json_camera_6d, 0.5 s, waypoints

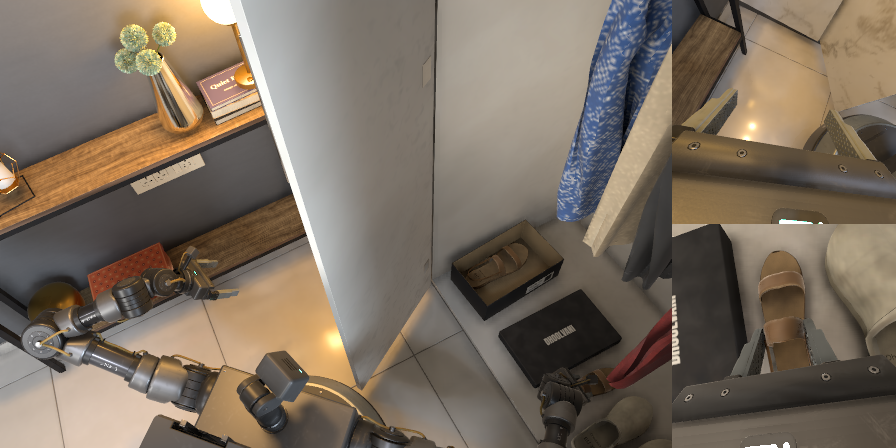R 735 486 1696, 68 16 71, 40 74 -54, 48. L -317 152 1598, 64 2 76, 59 62 -52, 110. Camera 1899, -13 -54 -83
{"right": {"position": [0.735, 0.486, 1.696], "rotation": [0.613, -0.655, -0.442, 0.398, 0.739, -0.543], "gripper": 0.048}, "left": {"position": [-0.317, 0.152, 1.598], "rotation": [0.484, -0.787, -0.382, 0.593, 0.616, -0.518], "gripper": 0.110}}

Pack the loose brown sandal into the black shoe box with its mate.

{"right": {"position": [0.727, 0.455, 1.661], "rotation": [0.611, -0.658, -0.440, 0.402, 0.737, -0.543], "gripper": 0.038}, "left": {"position": [-0.317, 0.152, 1.599], "rotation": [0.483, -0.788, -0.382, 0.593, 0.616, -0.519], "gripper": 0.110}}
